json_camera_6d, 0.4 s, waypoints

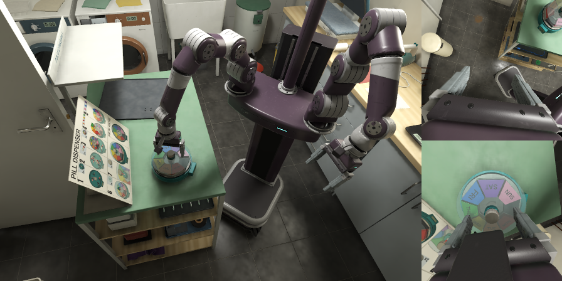R -173 50 1100, -3 62 79, 99 11 -4, 94. L 353 109 825, -45 64 62, -31 -76 57, 94. Base. Camera 1009, 4 -62 -79
{"right": {"position": [-0.173, 0.050, 1.100], "rotation": [0.110, -0.780, 0.616, 0.993, 0.106, -0.043], "gripper": 0.094}, "left": {"position": [0.353, 0.109, 0.825], "rotation": [-0.837, -0.067, -0.543, -0.308, -0.763, 0.568], "gripper": 0.094}, "base": [0.000, 0.000, 0.000]}

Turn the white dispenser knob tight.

{"right": {"position": [-0.147, -0.007, 1.063], "rotation": [0.110, -0.779, 0.617, 0.993, 0.106, -0.044], "gripper": 0.094}, "left": {"position": [0.353, 0.109, 0.825], "rotation": [-0.837, -0.067, -0.543, -0.308, -0.763, 0.568], "gripper": 0.094}, "base": [0.000, 0.000, 0.000]}
